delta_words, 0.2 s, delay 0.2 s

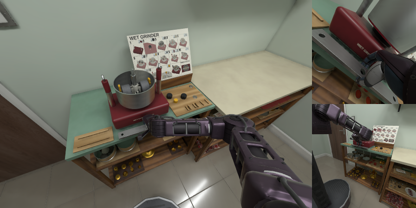R -46 547 358, -6 99 14, -38 -15 91, 31, tips 13 17 104, 20 61 105, 5 61 105, -9 35 48, -18 34 43. Base. Head -8 46. Camera 1393, 0 72 69, 100 0 0

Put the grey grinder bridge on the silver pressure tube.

R right 6 up 76 near 16 tipnear 1 ccw 1 close 14t501516496i499492499m499492497r500501499l500501499 B500500500
